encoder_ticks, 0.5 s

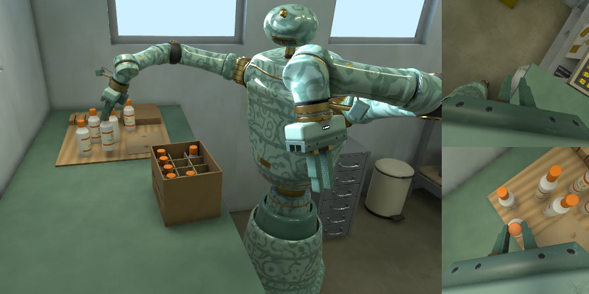R joints 117 51 -105 89 -137 98 -131, 623 -381 175, 35 -29 -89, -64 -77 0, 25. L joints 156 64 -130 97 146 -138 164, 457 487 294, -1 35 -94, 100 0 -1, 16. Torso joints 260. Base. Camera 919 825 617, -51 -75 -43, -84 55 4
3377,2629,849,3058,494,3158,560,25,3823,2782,570,3148,3706,478,3912,16,260,0,0,2048

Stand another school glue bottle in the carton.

3479,2573,855,3135,514,3285,572,15,3823,2782,570,3148,3705,478,3912,16,260,0,0,2048
